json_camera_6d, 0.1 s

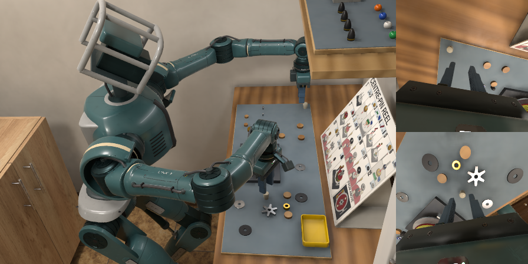R 210 163 1249, 11 79 60, -61 54 -58, 33. L 398 -135 1570, 10 80 60, -13 60 -79, 33. Base. Camera 976, -11 -79 -60
{"right": {"position": [0.210, 0.163, 1.249], "rotation": [0.783, 0.303, -0.543, -0.611, 0.535, -0.583], "gripper": 0.033}, "left": {"position": [0.398, -0.135, 1.570], "rotation": [0.987, -0.004, -0.161, -0.126, 0.604, -0.787], "gripper": 0.033}, "base": [0.000, 0.000, 0.000]}

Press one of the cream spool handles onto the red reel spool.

{"right": {"position": [0.210, 0.163, 1.249], "rotation": [0.783, 0.303, -0.542, -0.611, 0.535, -0.583], "gripper": 0.033}, "left": {"position": [0.421, -0.142, 1.600], "rotation": [0.986, -0.009, -0.164, -0.125, 0.608, -0.784], "gripper": 0.033}, "base": [0.000, 0.000, 0.000]}
